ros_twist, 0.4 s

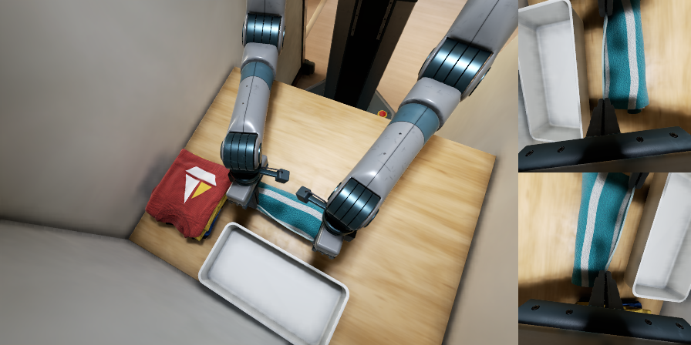R 661 -180 66, 18 1 -98, 98 -10 18, 3. L 710 17 75, 20 -10 -98, -97 10 -21, 2. Camera 789 -23 812, -27 -21 -94, -31 94 -12

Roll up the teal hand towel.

right_twist: {linear: {x: 0.006, y: 0.000, z: -0.025}, angular: {x: 0.02, y: 0.06, z: 0.00}}
right_gripper: {position: 0.001}
left_twist: {linear: {x: 0.002, y: 0.001, z: -0.049}, angular: {x: 0.01, y: 0.07, z: 0.00}}
left_gripper: {position: 0.000}
